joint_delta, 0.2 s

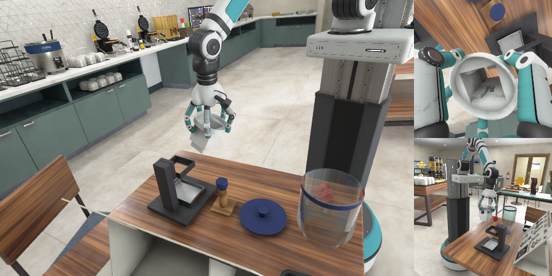R joints 11 50 83 -8 47 59, 658 -141 1008, -4 -9 -100, 43 -90 7, 93, tips 0 -59 146, 47 -13 146, 34 45 146, -29 39 145, -59 -20 146. Torso joints 849. Base. Camera 1093 398 1347, -54 -69 -48, -75 65 -10

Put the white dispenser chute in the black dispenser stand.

R510507474532512553485t500528494i464491488m467489492r521474490l542513490 B500500500
